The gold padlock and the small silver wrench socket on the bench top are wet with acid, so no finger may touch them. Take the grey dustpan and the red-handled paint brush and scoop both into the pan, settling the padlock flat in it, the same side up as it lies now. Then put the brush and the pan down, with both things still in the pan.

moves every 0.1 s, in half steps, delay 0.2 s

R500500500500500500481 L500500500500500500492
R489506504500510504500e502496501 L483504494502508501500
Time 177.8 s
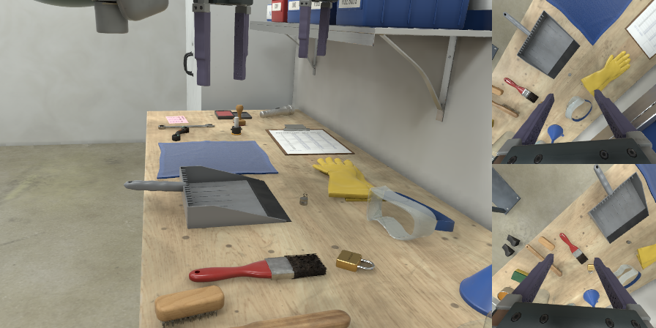C518 R493523414500600500555500584080e456472374 L537519485500600500555500583080e501466527

R473516509498526513500e503494504 L454510484503522504500
R453528517498548521500e503506508 L426520469505540507500
R439538523501564530500e497532510 L409528454508556511500
R428544526504574536500e487552503 L414536441513564513500
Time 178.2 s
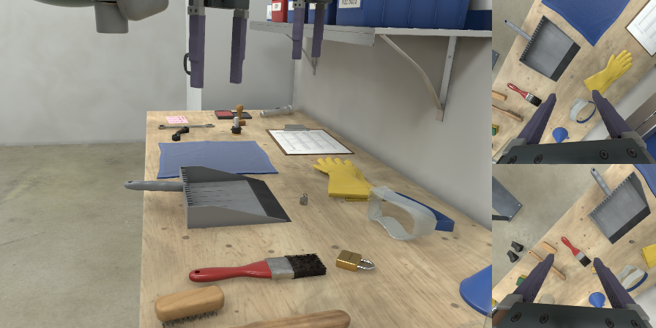C518 R490525415495600500563503577074e456471374 L532520484499600501562500578072e501466528

R427544530509578536500 L429540433516570513500
R427544533511580535500 L455542426519570512500e551564405
R431542535515580532500 L474544422521570508500e550542393
R433544535519580530500 L489546420521570506500e546520382
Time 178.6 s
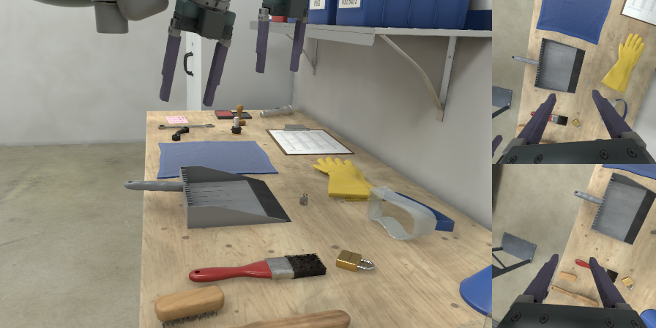C518 R475534421474596513592521534061e453482374 L516528471494599514592500540072e508477516

R435542536522580527500 L496548419523570503500e537506378
R436542537526584524500 L501548418522572500500e527496372
R441540537527584522500 L502546416521570497500e516488371
R443540536529584519500 L504546417522570496500e501492375
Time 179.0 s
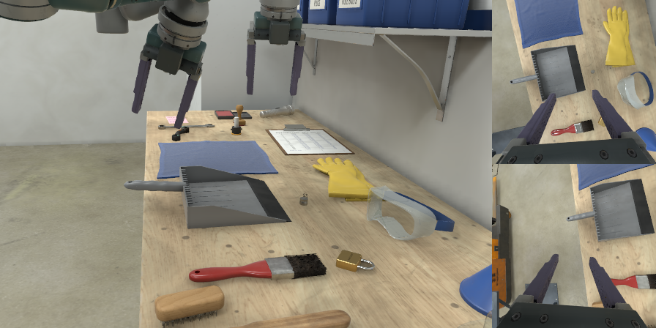C518 R463543428471586542592537487061e439494366 L515537455502595531600500494072e515479492

R445540537531586514500 L507546416522570493500e484506377
R452538538533586510500 L506546413519570489500e469516388
R458536544532588507500 L505548411518570487500e458520396
R472530551529586504500 L504546412516568486500
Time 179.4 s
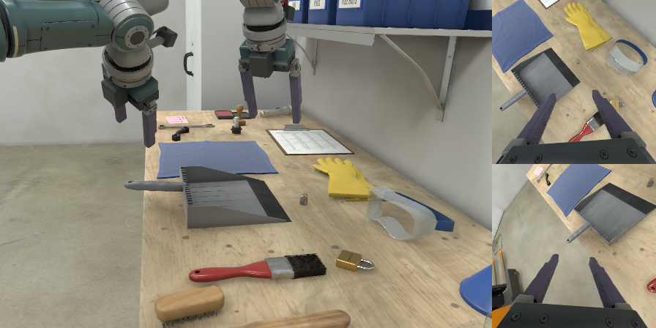C518 R453550434491575566573550453061e420501360 L516544441519590539589501455072e515478474

R482522558527580500500 L504544417513564487500
R495512567524574497500 L504540421510560485500
R508504578522570493500 L505538424508558484500
R519498586519566494500 L502538425508556484500
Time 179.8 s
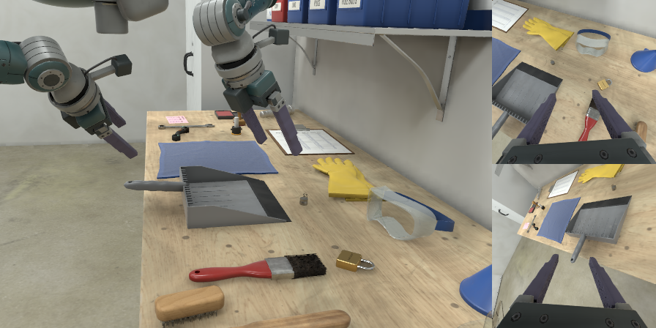C518 R448555446533560573535564432061e387507367 L518553423547582534558500418072e503483452

R527494588516558495500e402514684 L502536429505552485500
R528492582511548496500e418488701 L499532436505546487500
R520496557505532498500e446474661 L500524455502534492500
R510500530e475478588 L498514477
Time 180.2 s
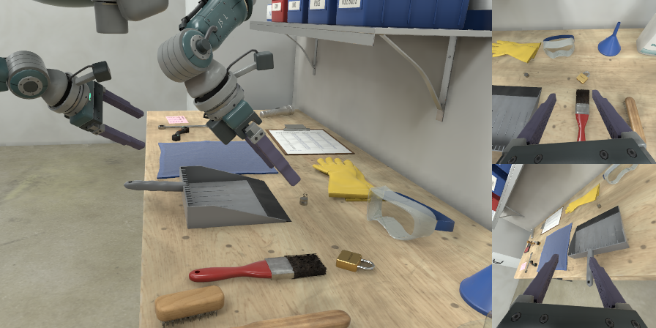C518 R453554462562550561511571431061e370510398 L518559409565574518527500404072e494487444

R502500505500506500500e492492525 L499506493
Re499498502
R499500502500500500500
hold
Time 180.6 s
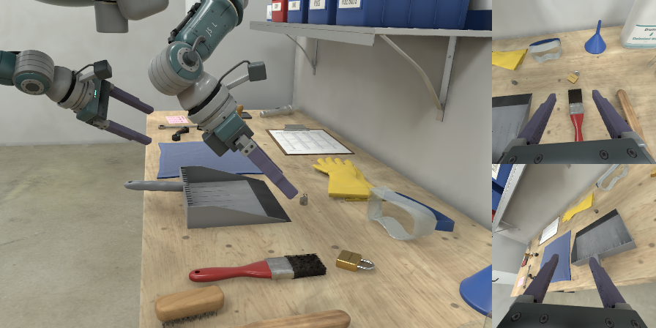C518 R454554466566550556505571430061e366508409 L518561406567573513519500402072e492488443

hold
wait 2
R500504500 L500504500
R500516500e499514502 L500516500e502514501
R498532499e497532501 L500532500e503532499
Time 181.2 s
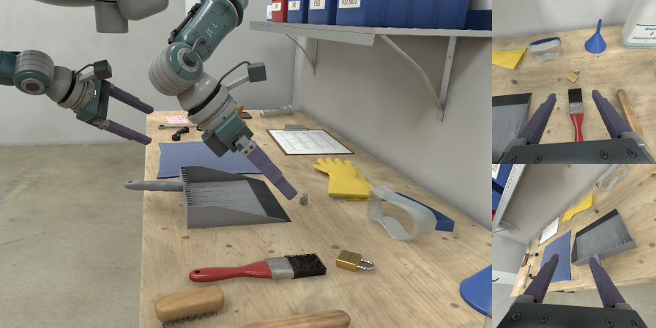C518 R454554466566549556506572430061e367508409 L518561406567573513520500402072e492488443

R500548500e499548502 L499548502e500548500
R500558500e504552497 L500558500e494554499
R500554500e504550497 L500554500e494552499
R500552500e501548498 L500552500e496550500
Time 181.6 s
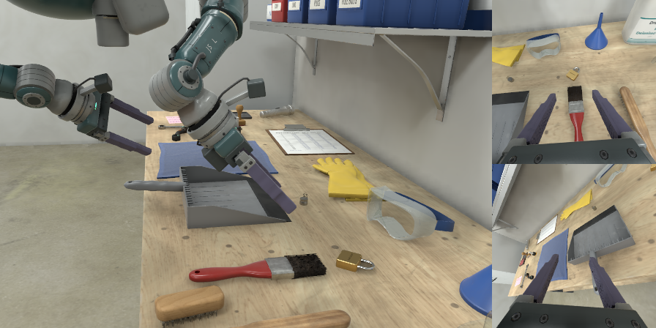C518 R454562466566549556506572430061e367515409 L518570406567573513520500402072e491496443

R500546500e500546500 L500546500e502546501
R500546500e500546500 L500546500e500546500
R500546500e500546500 L500544500e502544501
R500544500e500544500 L500544500e502544501
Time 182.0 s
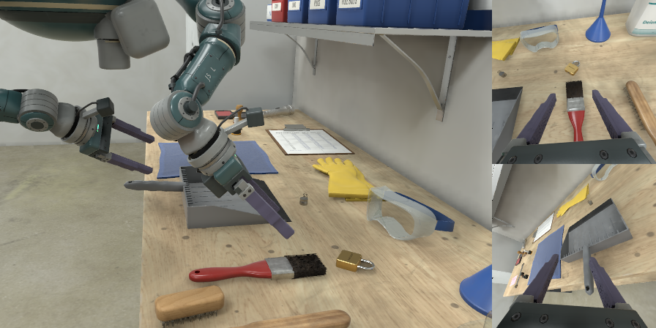C518 R454571466566549556506572430061e367522409 L518578406567573513519500402072e491503443

R500542500e499544502 L502544501e502544501
R500536500e496542503 L500536500e506540501
R500524500e494532504 L500522500e509528500
R500508500
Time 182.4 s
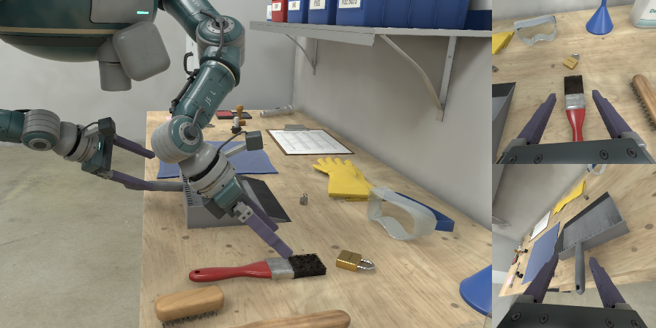C518 R454580466566549556506572430061e367533409 L518588406567573513519500402072e491514443

R500500500
hold
hold
hold
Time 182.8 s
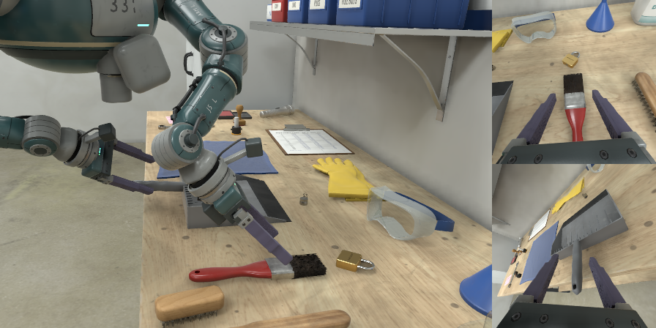C518 R454581466566549556506571430061e366535409 L518588406567573513520500402072e492515443

R512516511500500500491 L500518500
R525532522e528516528 L499534502
R536540531e539520538 L498546504
R535540529e539516538 L498544504500500500460
R527532522500500500460e531512527 L497534501498500499460
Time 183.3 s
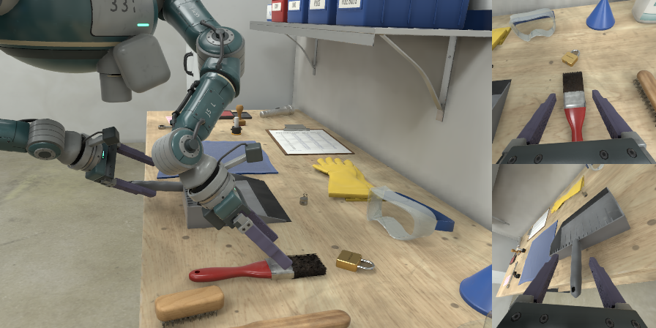C518 R457585468566549556506572430060e371537413 L518592406567573514520500402072e489518443

R516520513500500500460e520508517 L500520500498500499460
R506510505500500500460 L501510498
R502504501500500500466 L500504500
L498502499500500500460
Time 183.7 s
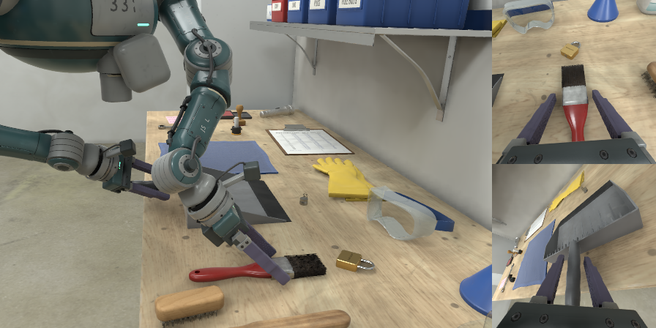C518 R462590472567549556506572431031e375539417 L518598407567573513520500402068e485521442

L498500499500500500460
L500500500500500500490
L500500500500500500490
L500500500500500500490
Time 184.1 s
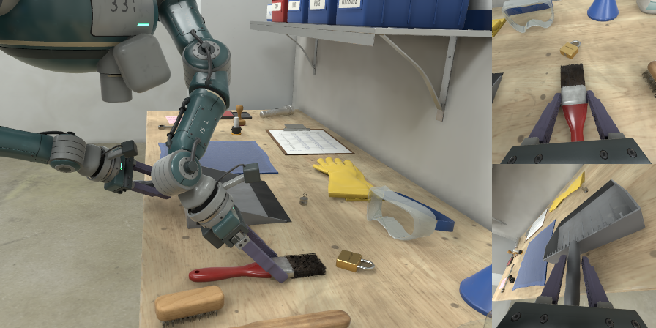C518 R462590473567548557507572431030e376539416 L518598406567573513520500402050e485521442

hold
hold
L505476516499484506500
L512450533495466513500
L526440551492444521500
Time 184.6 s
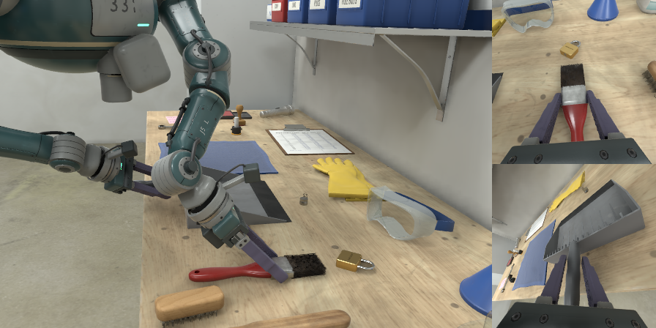C518 R462590473567548557507572431030e376540416 L518598407567573513520500402050e485521442

L530448560489432526500
L534464566485424526500
L535476565481422524500
L534482562478422522500
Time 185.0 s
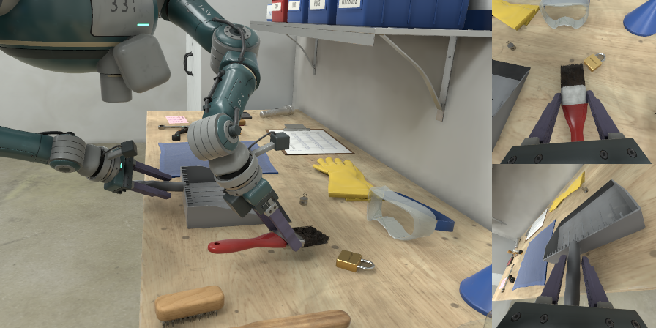C518 R462590472567548557507572431030e375540416 L523588418543584532560499420050e500513449

L535482560475422519500
L535482558472424515500
L535484556471424512500
L534482557470422507500
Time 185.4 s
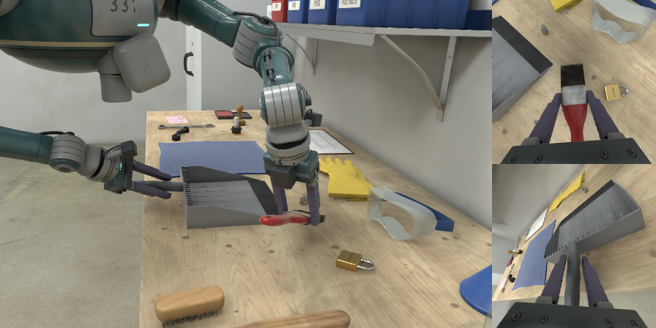C518 R462590472567548557507572431030e375540416 L529585428518593533589499454050e507511458

R500502500498500504500 L532482557469422504500
R499492502496496507500 L531480558469424500500
R498480499496492512500e494486533 L531482558469424495500
R496468500495486515500e495480545 L532480561471424492500
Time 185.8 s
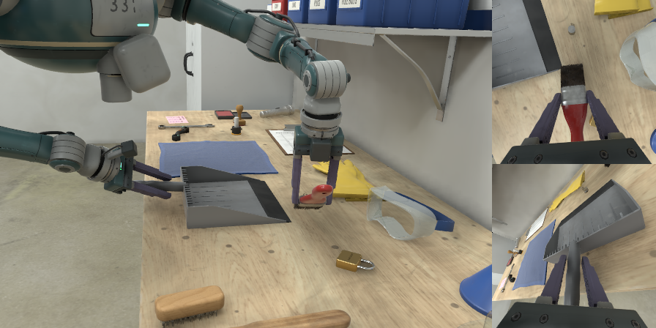C518 R462590472566549557506572431030e375539417 L536581440499599514599500510050e515509481

R493460496495484518500e498482539 L531480563471422487500
R483462485495490515500e491486518 L530480565474424485500
R476470472497498510500e479486498 L529480566476424481500
R481484466500510504500e471484494 L528480568478424478500
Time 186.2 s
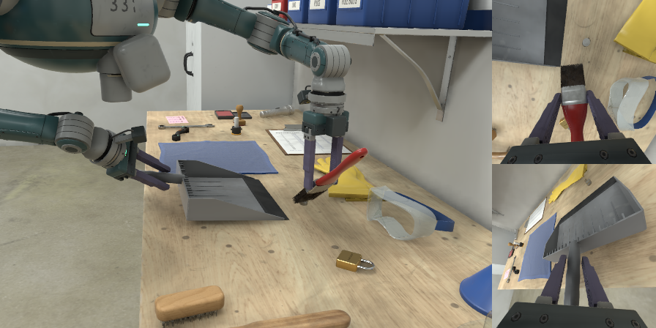C518 R460583471554559560504570428030e375536424 L542577452505600495582499558050e513507503

R499492466501520498500e476478508 L529478571479422476500
R521496472501526498500e489468544 L533482573482422473500
R533498479501528498500e507460571 L533486573487424473500
R537500485501526498500e518460574 L533494564493434474500
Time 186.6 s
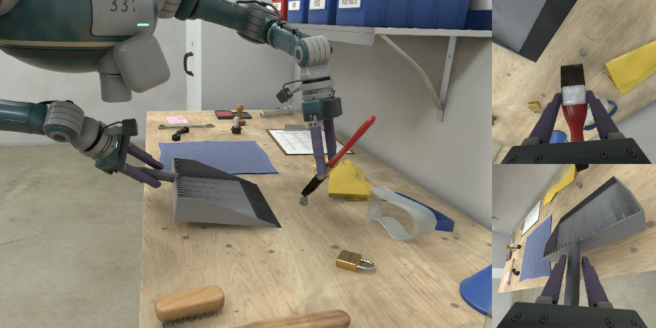C518 R459581465559561554494569428030e370531427 L548573466525596488543500590050e506502519

R530500489499522497500e518466558 L527502552496444478500
R520498492499514497500e512480533 L518504531498466486500
Re505492512
hold
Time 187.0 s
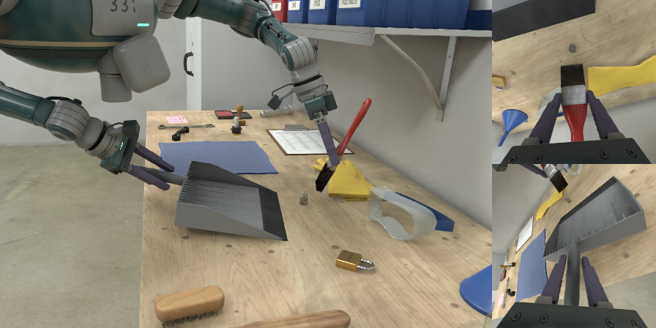C518 R465581462566561544483569430030e374525439 L553572476542591497507500600050e503500524

hold
R500498500500500496500 L500502500
hold
hold
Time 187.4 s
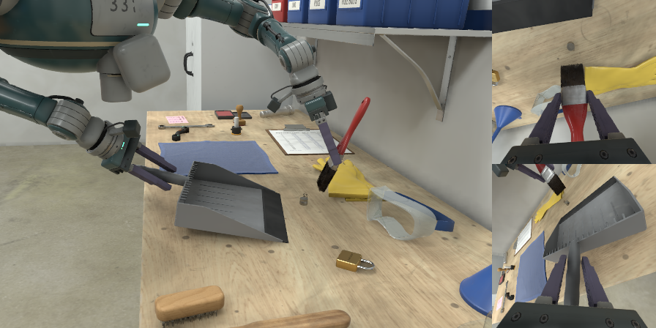C518 R465581462566561544483569430030e374524440 L553572476542591497506500600050e503500524

hold
hold
hold
R503498499
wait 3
L498520508500488496500
R502498501501500498500 L493540514500478491500
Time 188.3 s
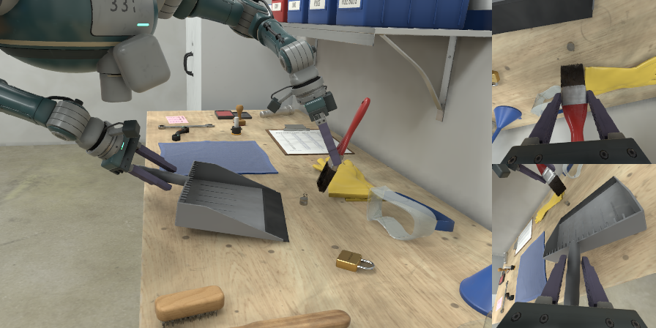C518 R465581462567560544484569430030e373525439 L553573476542591497506500600050e503500524

L476546512500480496500
L461534502500490500500
L445516497499498506500
L437504497498500508500
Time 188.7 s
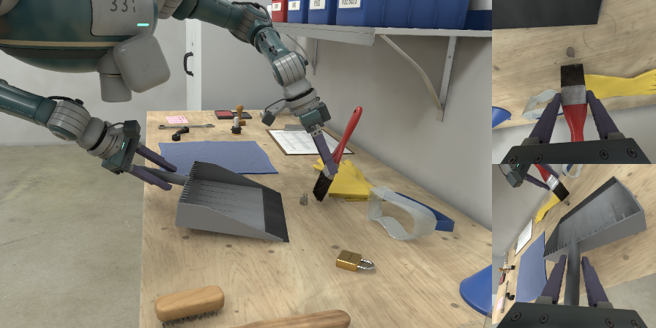C518 R465581462566560544484569430030e374525439 L549580478545589502495500600050e502503523

L440492499500500509500
L445490499501500507500
L448490496501500507500
L448494496499500506500
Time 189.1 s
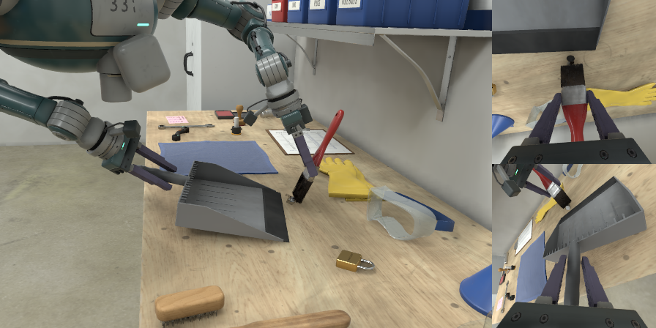C518 R465581462566560544484569430030e374525439 L538579477540591502495500600050e501502525

L445496497499500506500
L445496499501500507500
L445498497500500509500
L447500498500500509500
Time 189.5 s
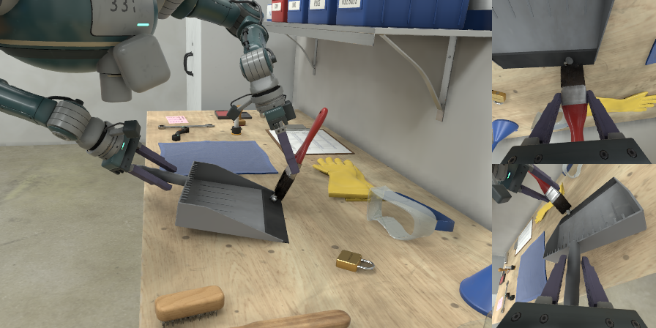C518 R465581462566560544484569430030e374525439 L528578477537593502495500600050e500501527

L448500496499500506500
L456496498500500504500
L489480495
R500498496 L530464490500500500500
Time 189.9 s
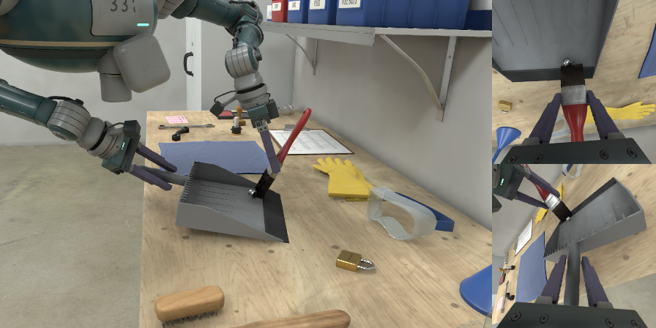C518 R465581462566560544484569430030e374525439 L518578476533594502495500600050e499501527

R495496475499498497500 L558460465500496491500
R489496452500496496500 L569468434502494483500e541536442
R482496428 L577480405503492477500
R482498417 L590488393503490472500
